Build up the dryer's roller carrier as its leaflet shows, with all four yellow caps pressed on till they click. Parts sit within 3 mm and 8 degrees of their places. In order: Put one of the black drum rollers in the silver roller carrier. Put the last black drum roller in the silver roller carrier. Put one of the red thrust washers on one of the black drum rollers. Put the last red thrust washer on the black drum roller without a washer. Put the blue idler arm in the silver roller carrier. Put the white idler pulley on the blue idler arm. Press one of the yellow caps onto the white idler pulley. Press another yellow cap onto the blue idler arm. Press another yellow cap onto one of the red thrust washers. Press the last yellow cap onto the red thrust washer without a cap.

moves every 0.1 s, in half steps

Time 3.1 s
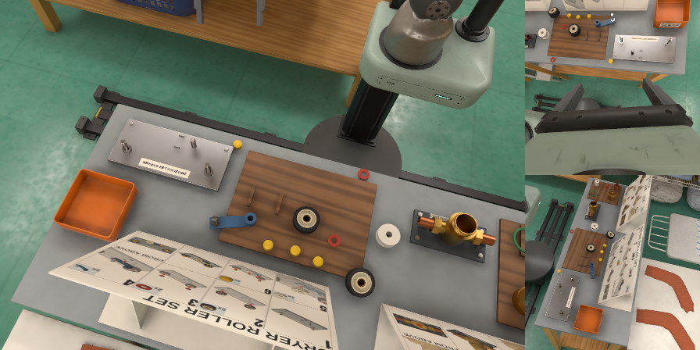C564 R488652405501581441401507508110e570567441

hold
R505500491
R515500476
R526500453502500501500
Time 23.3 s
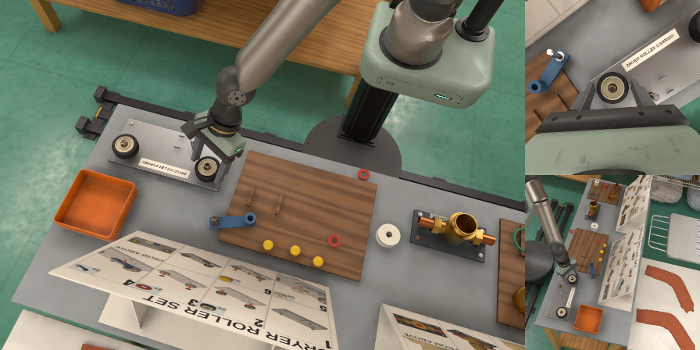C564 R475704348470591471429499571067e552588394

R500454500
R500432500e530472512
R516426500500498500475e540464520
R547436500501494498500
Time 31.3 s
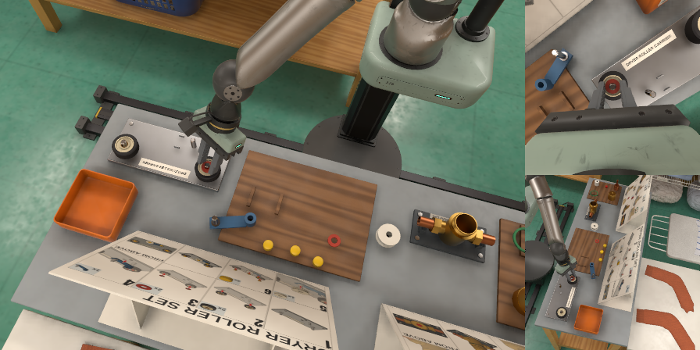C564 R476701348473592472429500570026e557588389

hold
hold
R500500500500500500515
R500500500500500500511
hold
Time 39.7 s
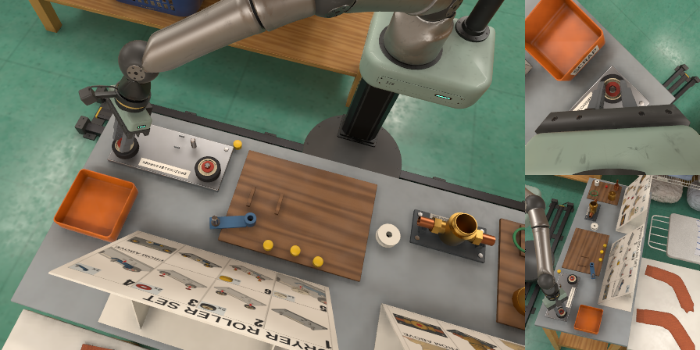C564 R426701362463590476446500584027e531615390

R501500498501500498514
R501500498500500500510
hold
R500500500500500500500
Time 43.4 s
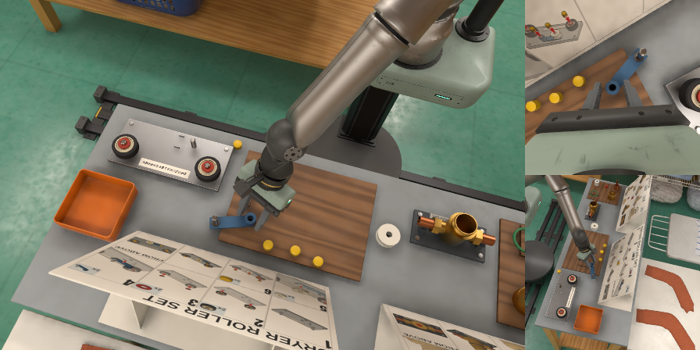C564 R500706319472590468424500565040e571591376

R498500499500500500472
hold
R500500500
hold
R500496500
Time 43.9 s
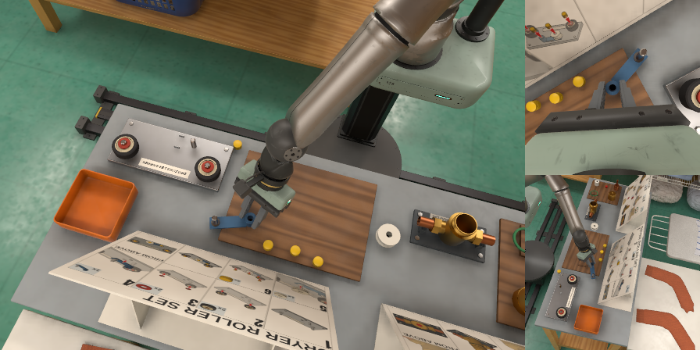C564 R500706319472590468424500565025e571591376

R500484500
R499466502500502500500
R494444510500506500500
R484430523500508500500
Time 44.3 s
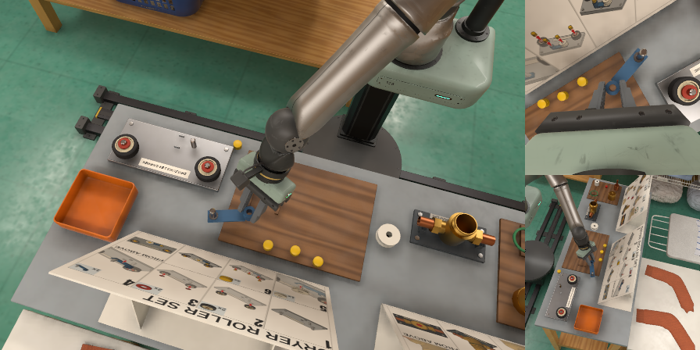C564 R499697321472591469426500568025e574588377

R466438545500512500500
R450456566502514501500
R443476578499516502500
R441490581499518502500
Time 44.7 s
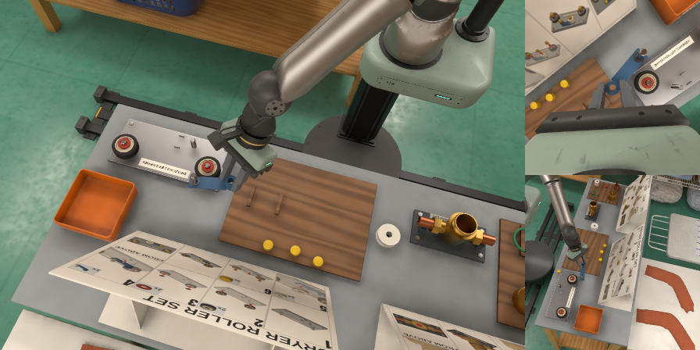C564 R488689336468590472434500575025e574584383

R440496583500520500500e468496525
R440500583502520501500
R440502583501518503500
R442506579500516500500
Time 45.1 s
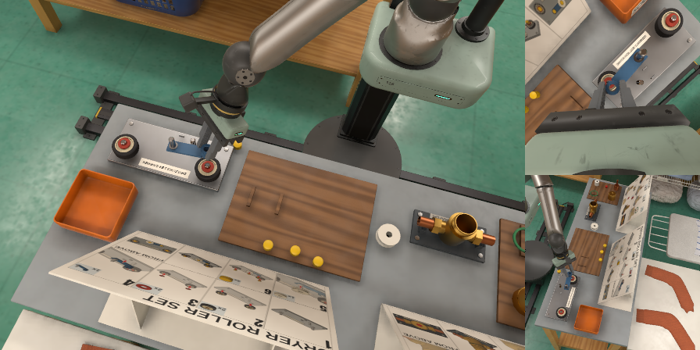C564 R474689354464590477446500584025e567583388

R449512572500512500500
R457518558501510503500
R473520537
R486518519500502500500
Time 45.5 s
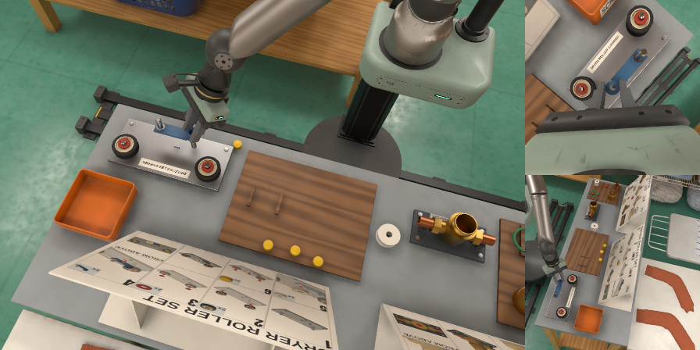C564 R466693365462590479451500587025e560585391

R496510507500502500500
hold
hold
hold
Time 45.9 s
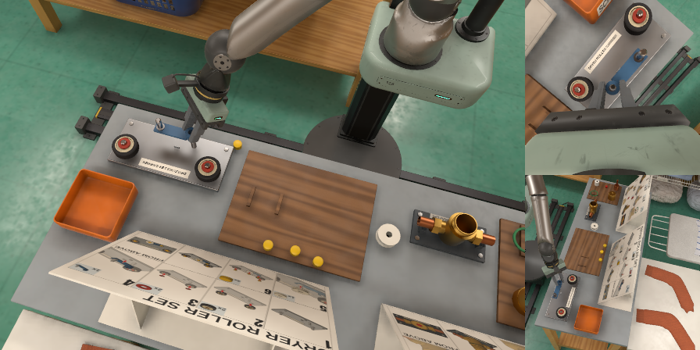C564 R466694365462590480452500588025e559586391

R500508500
R500516500
R500520500
R500518500
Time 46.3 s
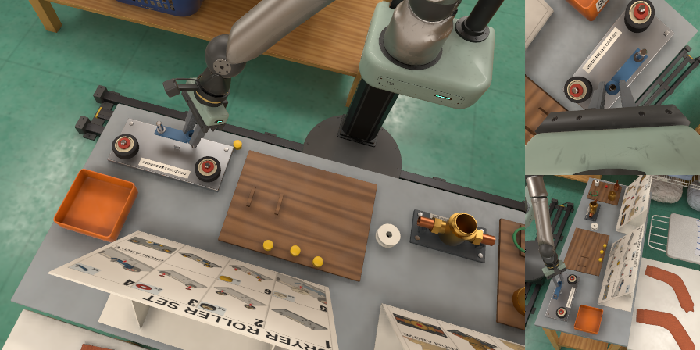C564 R466698365462590480452500588025e557587390

R500524500
R500532500
R500530500
R502522501
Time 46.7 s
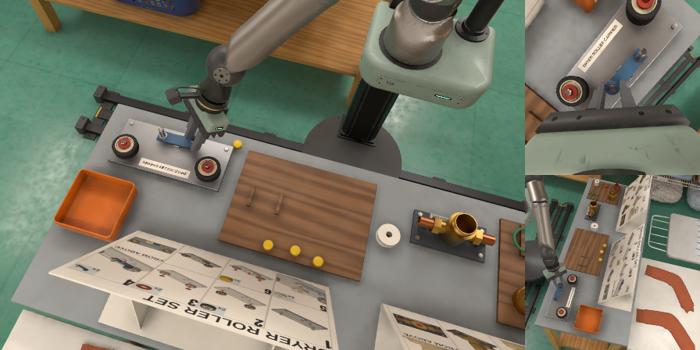C564 R466704365462590480452500588025e554590390

R502512501
hold
hold
R500504500498500499514
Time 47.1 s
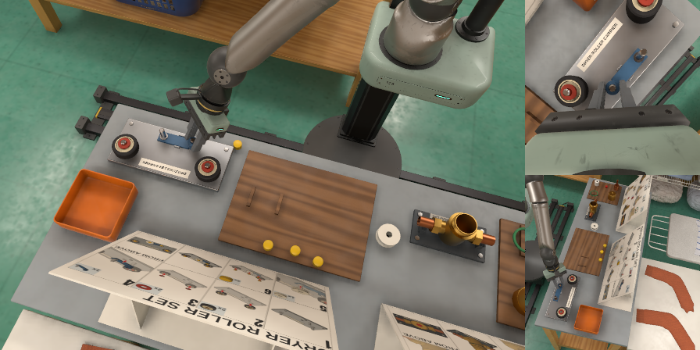C564 R466705365462590479452500588029e553590390

R500504500498500499510
hold
hold
R501490498
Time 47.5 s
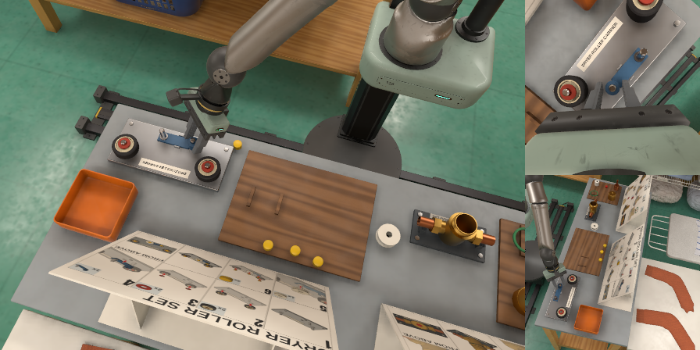C564 R466705365463590479452501588035e552590391

R500472500
R517464492500496500520
R548466475502490501500
R575476462502486501500
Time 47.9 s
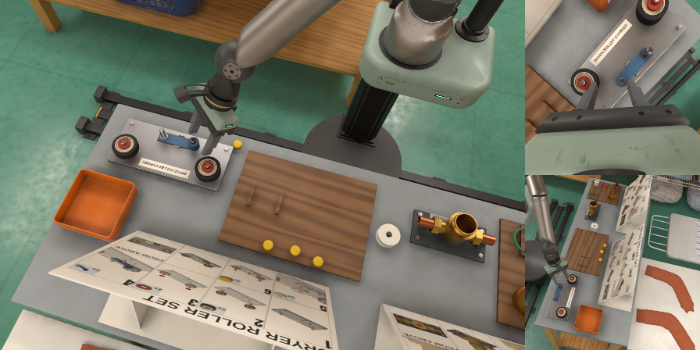C564 R471699363463590478449500586055e559586391

R591490455500482500500
R596500453501476498500
R600500451501474498500
R600500451500472500500
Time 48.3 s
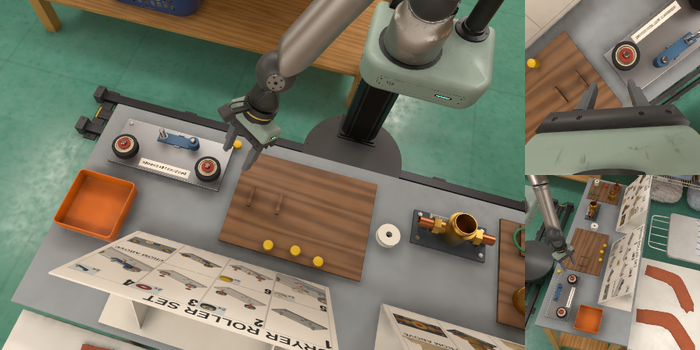C564 R495697351468590471433500574055e569579394

R597500452500470500500
R599500450501468498500
R601502449501468498500
R600500451501468498500e518486513
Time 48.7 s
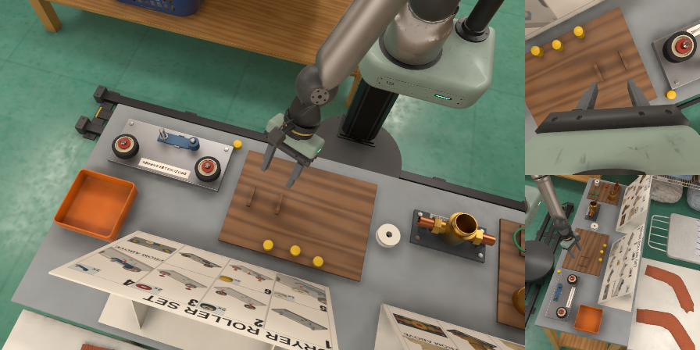C564 R517698340476591465417500556055e575575396

R599500453501468498500e517488510
R597500452500468500500e521492504
R600500451500468500500e523496497
R600500451499468497500e525496494
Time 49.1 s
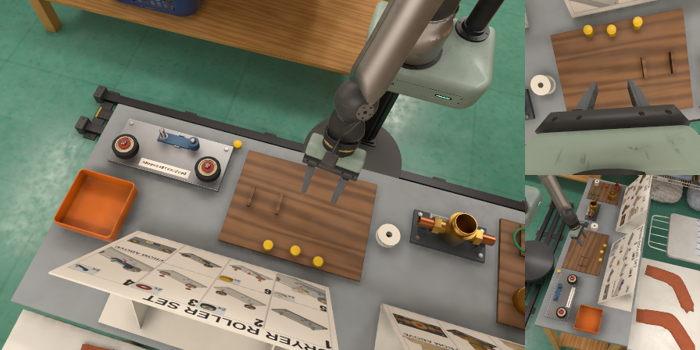C564 R539697330485591461406499534055e580573398

R600500451499470497500e527498491
R600500451500472500500e530500485
R599500453500474500500
R595502455500478500500
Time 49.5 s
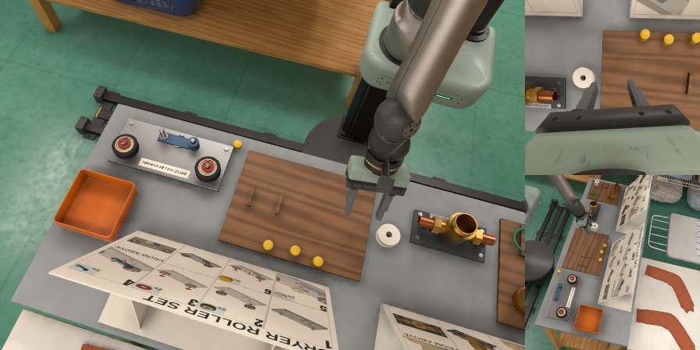C564 R562698319494591459401500513055e587573394

R586504459500482500500
R568506469500488500500
R543510479501492498500
R522508487
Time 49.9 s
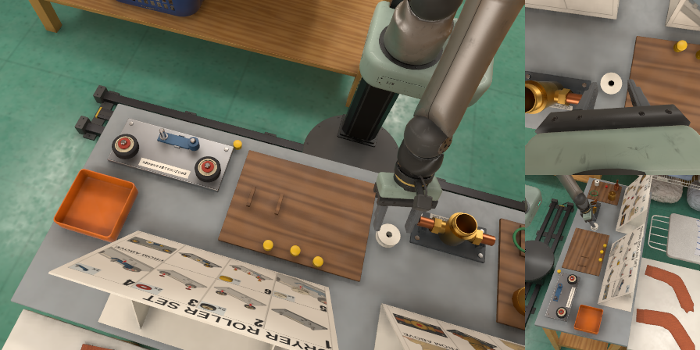C564 R574699313498591459400500505055e593574390

R508504495
hold
hold
hold
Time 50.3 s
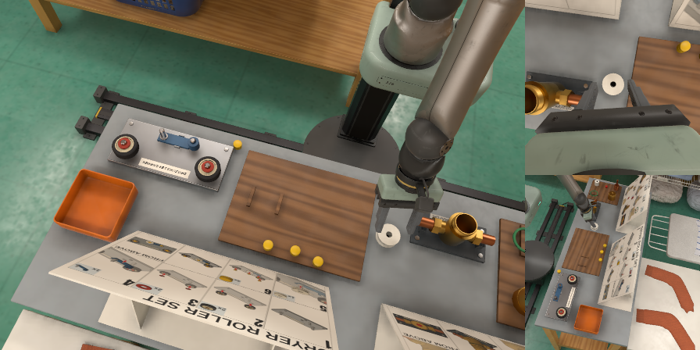C564 R575700313498591459400500505055e593574390

R500508493
R498520487
R499534490
R499542497499498502500
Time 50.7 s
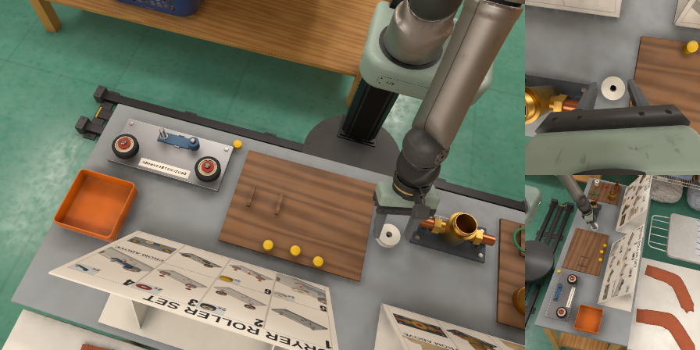C564 R575705311498591459400500505055e591577386

R500540500
R500530500
hold
R500504500
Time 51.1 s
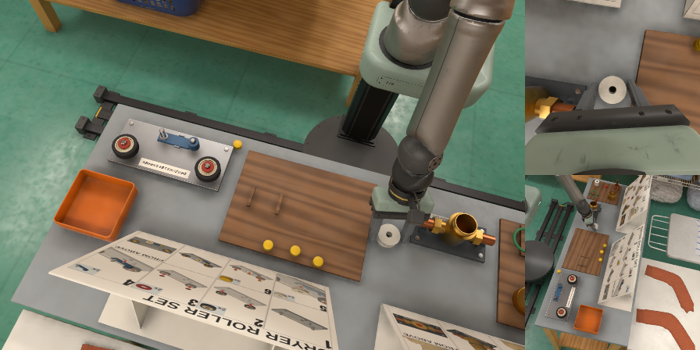C564 R575710311498591458400500504055e585580383

hold
hold
R500500500500500500478
hold
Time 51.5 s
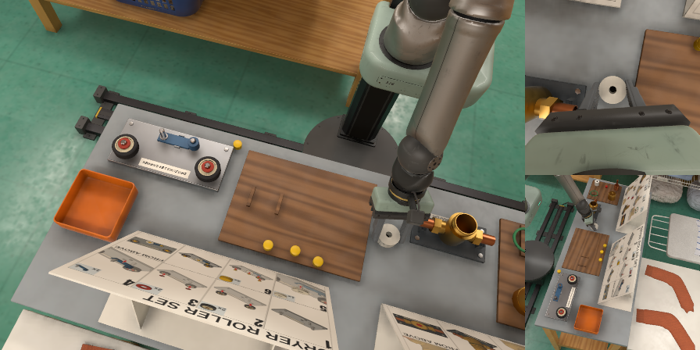C564 R575710311498591458400500504046e584580383

hold
hold
R500496500
R500482500500502500500
R496462502500504500500
